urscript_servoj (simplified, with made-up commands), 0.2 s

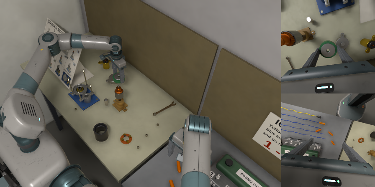R joints -6 122 26 114 -54 91 -146, 423 -429 317, 0 0 -100, 0 100 0, 128. L joints 103 36 -104 83 101 -84 34, 693 250 107, 1 0 -100, 21 98 0, 73. Torso joints 660. Base. Camera 11 -585 1202, 47 45 -76, 69 -72 1
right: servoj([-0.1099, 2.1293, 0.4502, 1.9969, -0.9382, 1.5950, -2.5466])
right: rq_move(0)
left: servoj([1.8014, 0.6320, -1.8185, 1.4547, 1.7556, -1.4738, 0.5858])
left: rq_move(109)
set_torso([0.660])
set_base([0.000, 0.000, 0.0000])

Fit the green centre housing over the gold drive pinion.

right: servoj([-0.1105, 2.1296, 0.4501, 1.9968, -0.9391, 1.5945, -2.5466])
left: servoj([1.8985, 0.7571, -1.7973, 1.6186, 1.7978, -1.5606, 0.6616])
left: rq_move(129)
set_base([0.000, 0.000, 0.0001])
